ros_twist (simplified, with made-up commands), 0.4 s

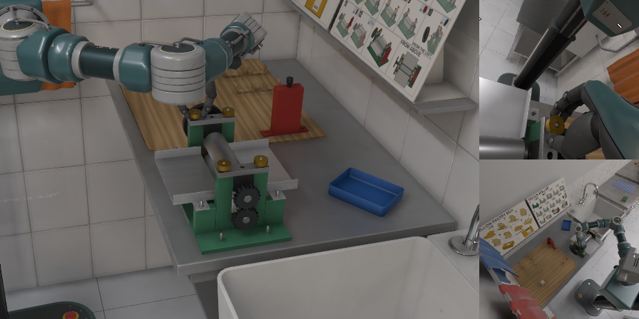R 424 -144 1029, -1 1 -100, -92 40 1, 21, tips 15 27 124, 24 63 125, 6 62 125, -10 43 56, -22 42 50. Base. Camera -12 -1479 1739, 33 79 -51, 93 -35 6

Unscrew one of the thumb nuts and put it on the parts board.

twist: {linear: {x: 0.000, y: -0.003, z: 0.001}, angular: {x: 0.00, y: -0.02, z: 1.99}}
gripper: {position: 0.006}
thumb: {thumb_x: -0.002, thumb_y: -0.006, thumb_z: 0.003}
index: {index_x: 0.001, index_y: 0.001, index_z: 0.000}
middle: {middle_x: 0.000, middle_y: 0.005, middle_z: 0.002}
ring: {ring_x: 0.000, ring_y: 0.000, ring_z: 0.000}
little: {little_x: 0.000, little_y: 0.000, little_z: 0.000}
cmd_vel: {linear: {x: 0.000, y: 0.000}, angular: {z: 0.000}}
